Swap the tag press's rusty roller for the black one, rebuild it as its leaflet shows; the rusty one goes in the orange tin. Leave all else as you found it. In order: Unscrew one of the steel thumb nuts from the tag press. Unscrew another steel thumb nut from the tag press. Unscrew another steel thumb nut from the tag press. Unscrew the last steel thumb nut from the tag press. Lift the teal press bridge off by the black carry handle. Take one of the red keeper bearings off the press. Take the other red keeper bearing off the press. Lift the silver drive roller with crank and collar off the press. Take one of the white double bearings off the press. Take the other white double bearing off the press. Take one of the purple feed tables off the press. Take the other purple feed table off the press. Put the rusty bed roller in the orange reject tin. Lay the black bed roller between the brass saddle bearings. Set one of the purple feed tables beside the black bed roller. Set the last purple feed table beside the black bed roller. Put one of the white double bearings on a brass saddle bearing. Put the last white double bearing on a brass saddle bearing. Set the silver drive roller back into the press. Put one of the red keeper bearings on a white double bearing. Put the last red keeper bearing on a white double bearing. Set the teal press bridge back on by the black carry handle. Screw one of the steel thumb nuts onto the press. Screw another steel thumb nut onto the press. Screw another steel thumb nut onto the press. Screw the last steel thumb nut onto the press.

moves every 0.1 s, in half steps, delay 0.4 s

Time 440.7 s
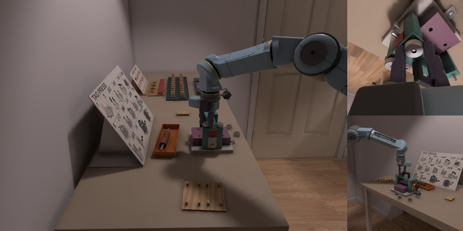C524 R528609461500600500425500566024e585539406

R489502505499606498500
R490502507499608498500
R491502509499610498500
R493502512499608498500
R495502513499608498500
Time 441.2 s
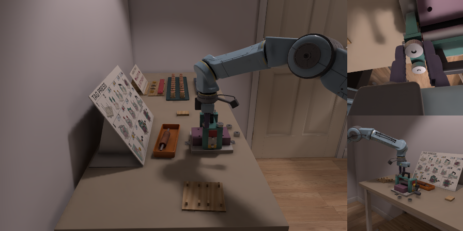C524 R526609460500600500514500599024e580538403

R498502514499608498500
R501502515499610498500
R503502516501610497500
R507502514500608496500
R509504513498608496500
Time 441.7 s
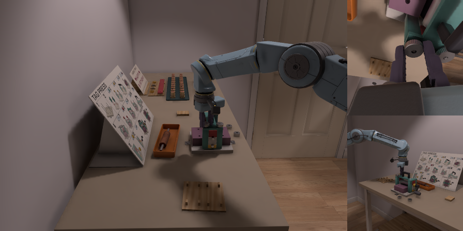C524 R523609461500600500591500541024e574542400

R512504512498606496500
R513504509498610496500
R515504508498610496500
R515504504498608496500
R516504501498608496500
